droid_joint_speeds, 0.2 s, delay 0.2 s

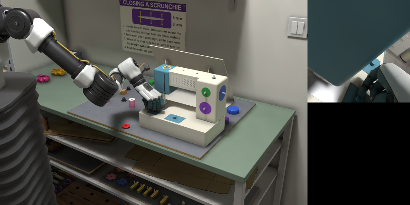R joints -12 48 96 14 -103 122, 260 -591 879, -1 -5 -100, -49 -87 5, 2, tips 17 35 106, 18 59 108, 7 45 63, -10 42 56, -22 42 51. Torso joints 431. Base. Camera -1115 -733 1570, 90 9 -42, 9 -100 -2

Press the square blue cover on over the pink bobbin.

[0.00, 0.00, 0.00, 0.00, 0.00, 0.00, 1.00, 0.000, 0.000, 0.000, 0.000, 0.000, 0.000, 0.000, 0.000, 0.000, 0.000, 0.000, 0.000, 0.000, 0.000, 0.000, 0.000, 0.000, 0.000, 0.00]
